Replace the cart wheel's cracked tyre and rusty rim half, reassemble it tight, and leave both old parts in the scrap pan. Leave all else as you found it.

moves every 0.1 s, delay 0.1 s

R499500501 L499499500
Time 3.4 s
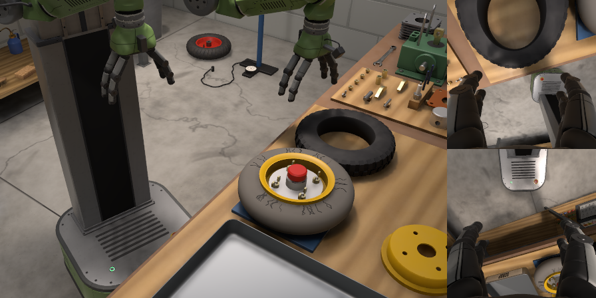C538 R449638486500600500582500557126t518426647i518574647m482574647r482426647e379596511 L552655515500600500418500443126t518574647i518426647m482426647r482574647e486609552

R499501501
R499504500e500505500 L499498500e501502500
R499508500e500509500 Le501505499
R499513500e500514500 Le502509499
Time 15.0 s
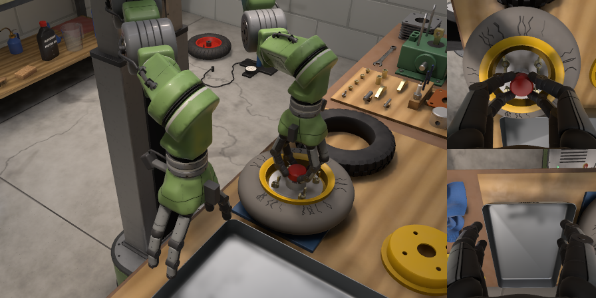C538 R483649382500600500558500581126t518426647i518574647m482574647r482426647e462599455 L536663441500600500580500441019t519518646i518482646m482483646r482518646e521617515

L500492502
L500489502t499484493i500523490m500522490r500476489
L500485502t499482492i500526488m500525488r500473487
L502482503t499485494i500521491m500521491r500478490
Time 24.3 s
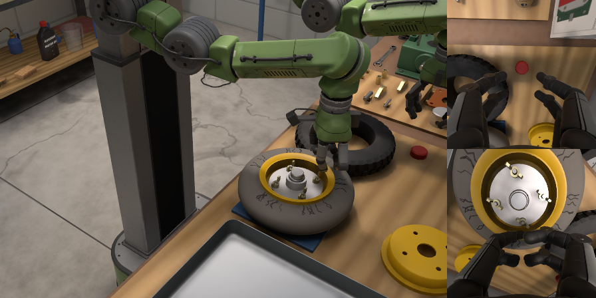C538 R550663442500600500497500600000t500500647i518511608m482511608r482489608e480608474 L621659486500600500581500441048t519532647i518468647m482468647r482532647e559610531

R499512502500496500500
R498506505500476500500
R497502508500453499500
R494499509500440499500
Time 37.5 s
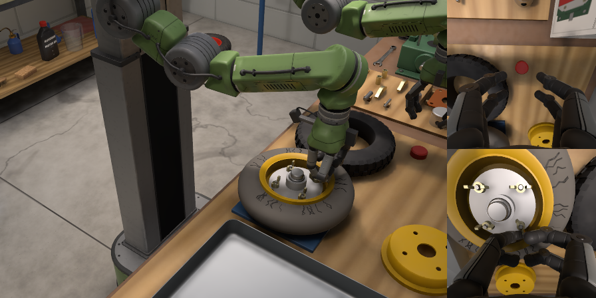C538 R550667441500600500547500588000t499497648i518511608m482511608r482489608e481616474 L621659485500600500580500441048t519532647i518468647m482468647r482532647e560611531

R494500511500437499500e494492505 Le501498499
R492500510500437500500t501506498
R489500507500436500500t502506498
R488499505500445500500
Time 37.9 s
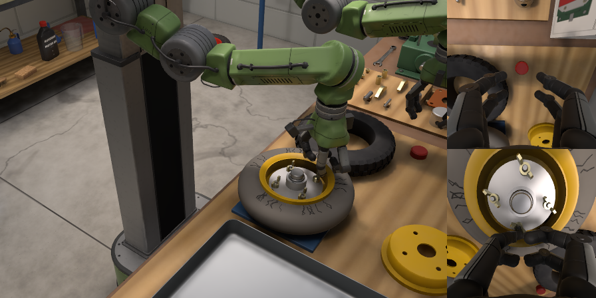C538 R549667445500600499461500592000t499498648i518511608m482511608r482489608e478613476 L621659486500600500581500441048t519532647i518468647m482468647r482532647e560611531

R491494502501486500500t502506497
R495489500500532501500t502506497
R497489496500558501500
R498494494500564500500t501501500
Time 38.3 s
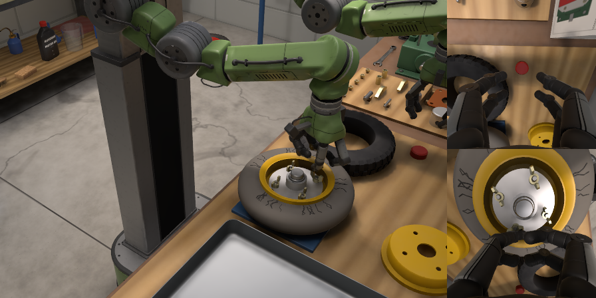C538 R546664445500600500459500591000t501503645i518511608m482511608r482489608e476612477 L621659486500600500581500441048t519532647i518468647m482468647r482532647e560611531

R498498492500564500500t499497502
R498499493500560500500
R499499495500539500500t499497501
R499499499500516500500
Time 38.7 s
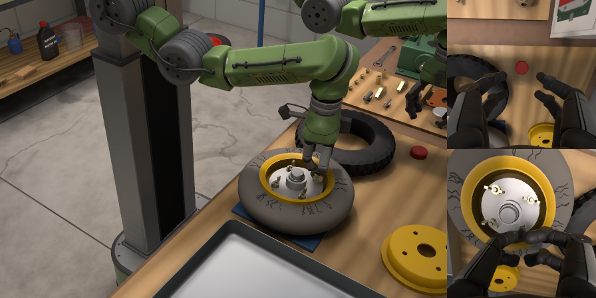C538 R546663442500600500541500591000t500501647i518511608m482511608r482489608e477615475 L621659485500600500580500441048t519532647i518468647m482468647r482532647e560611531

hold
R499499501
R499499500500503500500
R498499497500524500500
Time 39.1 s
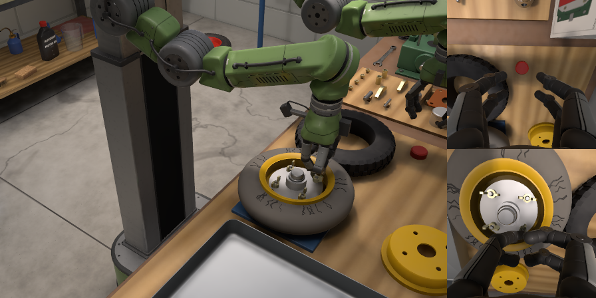C538 R546663442500600500547500588000t500500646i518511608m482511608r482489608e477616475 L621659486500600500580500441048t519532647i518468647m482468647r482532647e560611531

R498500494500548500500e503503496
R498501492500561500500
R498502493500563500500
R498507496500563500500
